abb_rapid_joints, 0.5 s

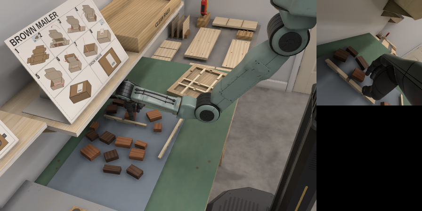R joints -11 29 76 -39 -104 84, 673 -12 69, 0 -1 -100, 13 -99 1, 34, tips 19 29 149, 31 83 150, 8 83 150, -13 48 79. Torso joints 668. Base. Camera 122 996 1050, 30 -71 -64, -93 -36 -3
MoveAbsJ [-11.1,28.9,76.3,-38.8,-104.3,83.5], vmax, fine, tool0;
g_MoveTo 34.5;
Set_thumb [19.4,29.5,148.9];
Set_index [31.0,82.6,150.3];
Set_middle [7.8,83.5,149.8];
Set_ring [-13.3,48.0,79.4];
Set_torso [667.9];
Set_base [0.0,0.0,0.0];

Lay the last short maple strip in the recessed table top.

MoveAbsJ [-13.7,36.9,61.2,-37.1,-104.2,95.3], vmax, fine, tool0;
g_MoveTo 34.6;
Set_thumb [19.5,29.2,148.9];
Set_index [30.9,82.0,150.4];
Set_ring [-13.3,48.1,79.0];
